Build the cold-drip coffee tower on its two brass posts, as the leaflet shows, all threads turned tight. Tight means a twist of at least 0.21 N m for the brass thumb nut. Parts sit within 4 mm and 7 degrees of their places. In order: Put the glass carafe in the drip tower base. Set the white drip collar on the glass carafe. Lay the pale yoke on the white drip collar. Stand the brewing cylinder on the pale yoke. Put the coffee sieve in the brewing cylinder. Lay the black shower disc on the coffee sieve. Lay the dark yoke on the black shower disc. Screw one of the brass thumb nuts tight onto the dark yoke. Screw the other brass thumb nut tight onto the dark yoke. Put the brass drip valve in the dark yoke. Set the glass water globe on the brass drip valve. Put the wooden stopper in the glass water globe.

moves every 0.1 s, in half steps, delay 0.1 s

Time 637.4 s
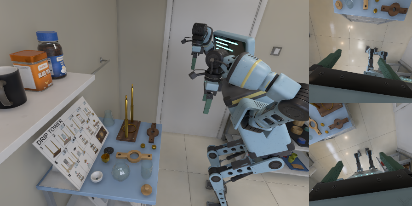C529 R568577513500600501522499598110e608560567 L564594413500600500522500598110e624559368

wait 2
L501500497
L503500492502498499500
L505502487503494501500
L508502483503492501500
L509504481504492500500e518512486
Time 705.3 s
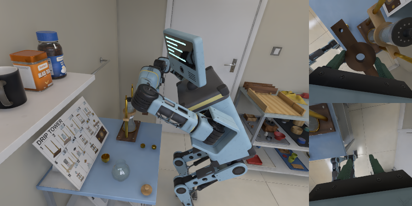C529 R516640539500600501502499600051e551608603 L496634480487599489437500578085e496585409

L451406502
L444412503
L436422504
L431444507501500502500
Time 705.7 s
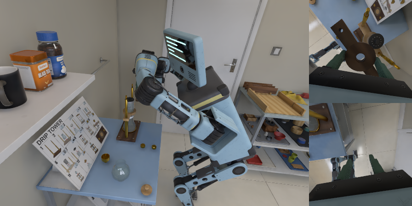C529 R516640539500600501502499600051e551608603 L486613481488599489437501578085e500578412

L429468508
L442498506
L463518506
L482518504
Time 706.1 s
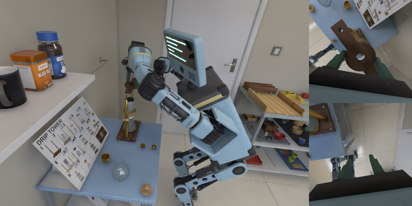C529 R516640539500600501502499600051e551608603 L472605482488599489437501578085e502577419

hold
hold
hold
hold
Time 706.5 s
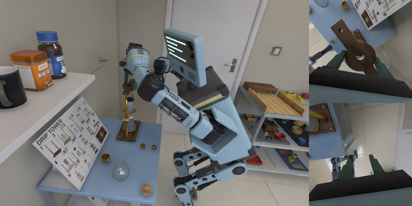C529 R516640539500600501502499600051e551608603 L469607482487599489437500578085e502578420

L499504498
L501510497e499496498
L502510499499500498500
L500508500
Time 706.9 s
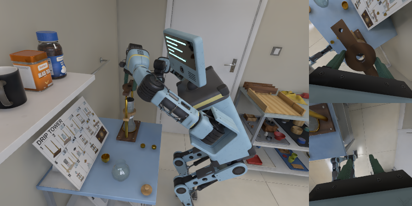C529 R516640539500600501502499600051e551608603 L469608482487599489437500578085e502578419

L500508500
L500508500
L500508500
L500510500
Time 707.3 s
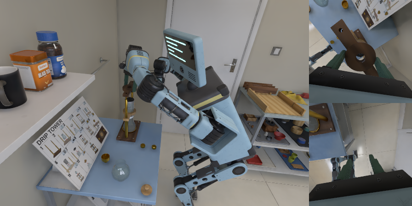C529 R516640539500600501502499600051e551608603 L469610482488599489437501578085e501579419

L500508500
L500508500
L502508499
L500508500
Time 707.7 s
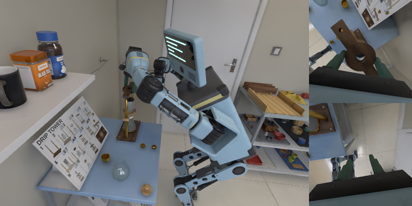C529 R516640539500600501502499600051e551608603 L469612482488599489437501578085e500580418

hold
L498502501
L497500499
L500500496
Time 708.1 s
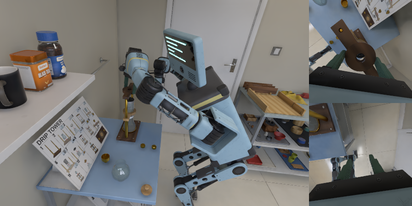C529 R516640539500600501502499600051e551608603 L469613482488599489437501578085e500580418

L503500497
L505500498
L504500500
L505500502
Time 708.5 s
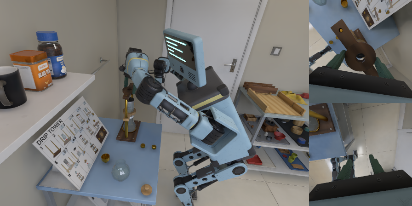C529 R516640539500600501502499600051e551608603 L469614482487599490437500578085e500580417

L503500503
L502500504
L500500504
L498500501
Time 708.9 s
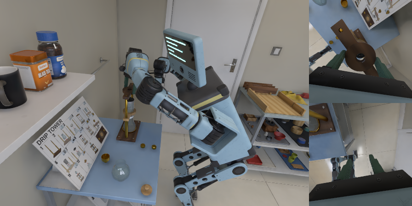C529 R516640539500600501502499600051e551608603 L469614482488599489437501578085e500580418

L499502498
L501504497
L502508499
L502510499
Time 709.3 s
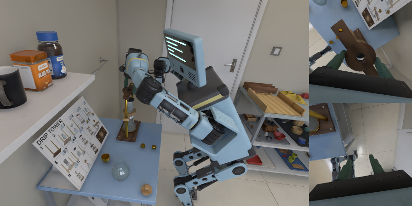C529 R516640539500600501502499600051e551608603 L469614482488599489437501578085e500581418

L502510499
L502508499
L503506501
hold
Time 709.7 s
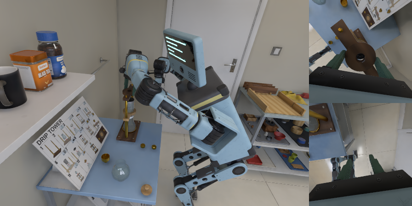C529 R516640539500600501502499600051e551608603 L469616482487599489437501578085e499582417

hold
L500498500
hold
hold
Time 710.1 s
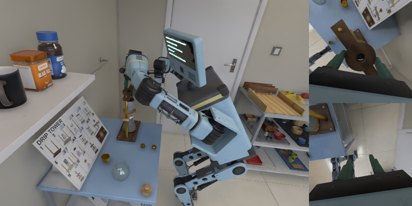C529 R516640539500600501502499600051e551608603 L469616482487599489437501578085e499582417

hold
L500500500500500500513
hold
hold
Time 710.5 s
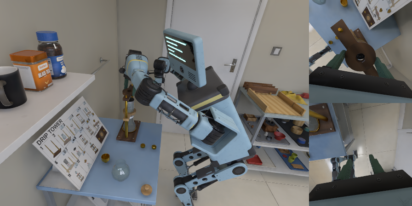C529 R516640539500600501502499600051e551608603 L469616482488599489437501578085e499582417

hold
hold
hold
R498502490 L499492498
